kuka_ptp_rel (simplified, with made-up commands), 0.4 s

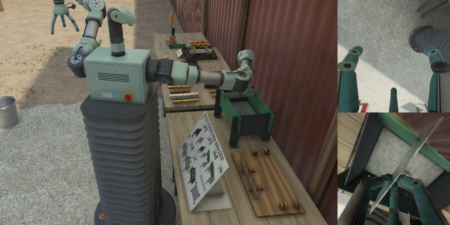R joints 41 74 -34 78 -143 117 -63, 415 -607 203, 0 0 -100, -93 -37 0, 3, tips 0 -11 146, 6 5 146, -8 5 145. L joints 121 -3 77 79 8 139 133, 409 480 552, 0 0 -100, 0 -100 0, 142, tips 0 82 147, 71 -41 147, -71 -41 147. Torso joints 441. Base. Camera -1163 -480 1075, 82 17 -55, 19 -98 -2

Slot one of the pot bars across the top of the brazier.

R: PTP_REL {A1 2.64, A2 2.24, A3 -0.77, A4 2.56, A5 -0.14, A6 3.90, A7 -0.34}
R: GRIP(26.0)
R: SET_thumb({thumb_x 0.0, thumb_y -11.9, thumb_z 1.2})
R: SET_index({index_x 11.2, index_y 5.3, index_z 0.3})
R: SET_middle({middle_x -9.7, middle_y 4.5, middle_z 1.1})
L: PTP_REL {A1 0.03, A2 0.12, A3 0.00, A4 0.03, A5 0.04, A6 -0.07, A7 -0.08}
